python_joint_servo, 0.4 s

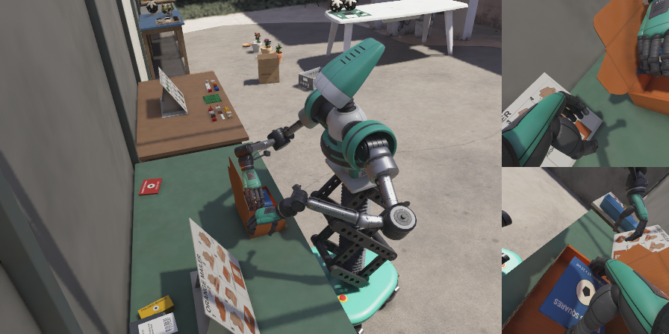R joints 47 27 -44 101 74 -82 -41, 446 -8 107, 1 2 -100, -3 100 2, 96, tips 16 -17 120, 21 114 118, 4 112 123, -13 112 119, -28 105 102. L joints 10 62 -3 121 65 -55 3, 493 261 162, 19 -12 -97, -86 45 -22, 47, tips 15 -16 125, 21 -78 126, 4 -78 126, -13 -78 121, -28 -80 109. Torso joints 253. Base. Camera 722 1332 1122, -16 -83 -53, -97 24 -8
right.servo_j([0.829, 0.467, -0.770, 1.759, 1.288, -1.426, -0.714])
right.gripper.move(0.096)
right.move_thumb(0.016, -0.017, 0.120)
right.move_index(0.021, 0.114, 0.118)
right.move_middle(0.004, 0.112, 0.123)
right.move_ring(-0.013, 0.112, 0.119)
right.move_little(-0.028, 0.105, 0.102)
left.servo_j([0.178, 1.087, -0.050, 2.117, 1.137, -0.961, 0.046])
left.gripper.move(0.047)
left.move_thumb(0.015, -0.016, 0.125)
left.move_index(0.021, -0.078, 0.126)
left.move_middle(0.004, -0.078, 0.126)
left.move_ring(-0.013, -0.078, 0.121)
left.move_little(-0.028, -0.080, 0.109)
torso.move(0.253)
base.move(0.000, 0.000, 0.000)

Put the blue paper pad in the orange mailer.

right.servo_j([0.762, 0.483, -0.793, 1.731, 1.267, -1.367, -0.793])
right.move_thumb(0.012, -0.008, 0.122)
right.move_index(0.022, 0.112, 0.119)
right.move_middle(0.004, 0.102, 0.125)
right.move_ring(-0.013, 0.107, 0.121)
right.move_little(-0.028, 0.107, 0.100)
left.servo_j([0.177, 1.087, -0.050, 2.117, 1.137, -0.960, 0.045])
left.gripper.move(0.046)
left.move_index(0.021, -0.078, 0.125)
